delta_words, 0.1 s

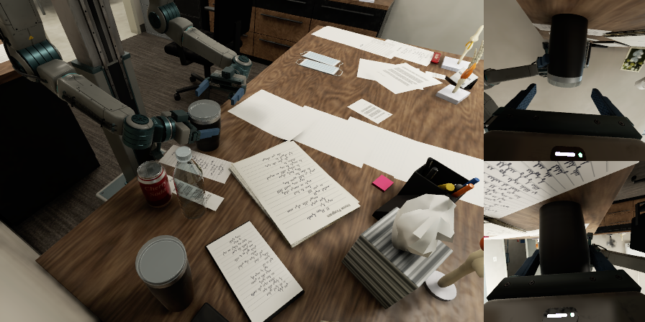R -100 484 628, 71 34 62, -66 0 75, 90. L -71 432 700, -37 0 -93, 93 0 -37, 110. Camera 566, 2 72 70, 100 -2 0

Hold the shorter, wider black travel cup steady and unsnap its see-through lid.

R down 1 tipaway 0 close 20 L left 11 near 25
